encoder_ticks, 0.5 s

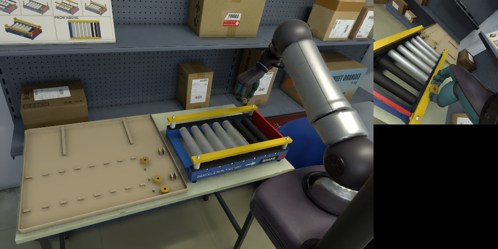R joints 5 64 -39 60 63 95 -138, 599 -125 165, 0 0 -100, -6 100 0, 19, tips 15 28 124, 23 61 125, 6 63 125, -10 43 56, -22 42 51. Torso joints 665. Base. Camera -156 539 710, 71 -38 -59, -39 -91 13
2104,2771,1608,2728,2766,3124,475,19,15,28,124,23,61,125,6,63,125,-10,43,56,-22,42,51,665,0,0,2048

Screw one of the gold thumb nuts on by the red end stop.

2227,2906,1634,2417,2668,3302,351,5,17,43,120,22,52,122,6,57,123,-10,43,56,-21,41,51,665,0,0,2048
